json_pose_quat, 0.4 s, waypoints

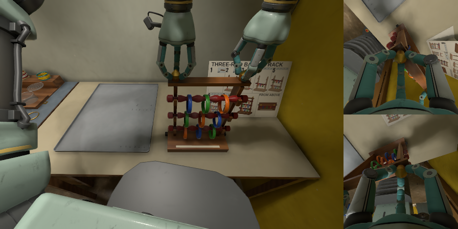R 481 -147 356, 0 0 -100, -66 -75 0, 23, tips 0 -19 146, 17 10 146, -17 10 146. L 446 60 356, 0 0 -100, 100 10 0, 23, tips 0 19 147, 17 -11 147, -17 -9 147. Base. Head 10 48. Camera 104 13 553, 65 12 -75, 17 -98 0
{"right": {"position": [0.481, -0.147, 0.356], "rotation": [0.000, 0.935, -0.354, 0.002], "gripper": 0.023, "thumb": [0.000, -0.019, 0.146], "index": [0.017, 0.010, 0.146], "middle": [-0.017, 0.010, 0.146]}, "left": {"position": [0.446, 0.060, 0.356], "rotation": [0.002, -0.671, -0.742, -0.001], "gripper": 0.023, "thumb": [0.000, 0.019, 0.147], "index": [0.017, -0.011, 0.147], "middle": [-0.017, -0.009, 0.147]}, "base": [0.000, 0.000, 0.000], "head": [0.175, 0.838]}

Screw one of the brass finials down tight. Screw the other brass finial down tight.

{"right": {"position": [0.482, -0.146, 0.357], "rotation": [0.001, 0.666, -0.746, 0.000], "gripper": 0.008, "thumb": [0.000, -0.009, 0.142], "index": [0.004, 0.003, 0.140], "middle": [-0.004, 0.002, 0.140]}, "left": {"position": [0.447, 0.061, 0.357], "rotation": [0.003, -0.930, -0.366, -0.001], "gripper": 0.008, "thumb": [0.000, 0.008, 0.142], "index": [0.005, -0.001, 0.140], "middle": [-0.003, -0.003, 0.140]}, "head": [0.176, 0.838]}
